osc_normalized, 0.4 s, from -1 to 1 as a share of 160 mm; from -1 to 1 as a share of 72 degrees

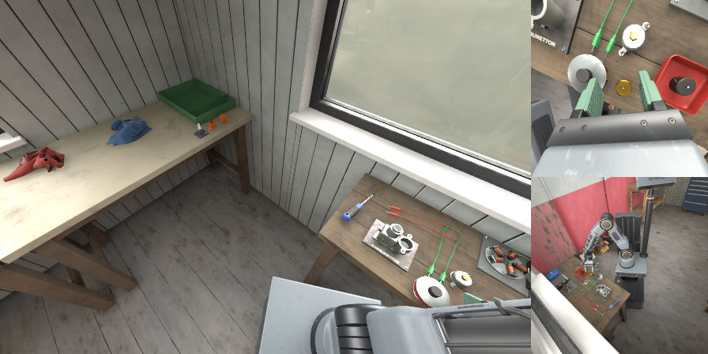R 213 -340 887, 55 3 -84, 5 -100 0, 56. Base. Head 12 49. Camera 16 182 1476, 64 14 -75, 21 -98 0

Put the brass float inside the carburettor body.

[-0.006, -0.007, -0.183, 0.000, 0.000, 0.000, -0.04, 0.000, 0.000, 0.000, 0.000, 0.000]
